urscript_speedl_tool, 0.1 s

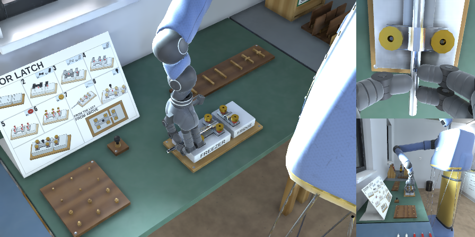R 16 1054 941, 0 100 0, 63 0 -78, 4, tips 0 -15 159, 15 11 160, -15 11 160. Base. Camera 1111, 1 71 71, 100 -1 0

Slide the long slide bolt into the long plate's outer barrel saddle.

speedl(in_tool([0.038, 0.003, 0.001, 0.00, 0.00, 0.00]), a=5)
rq_move(255)
set_thumb([0.000, 0.000, 0.000])
set_index([0.000, 0.000, 0.000])
set_middle([0.000, 0.000, 0.000])
set_base([0.000, 0.000, 0.00])
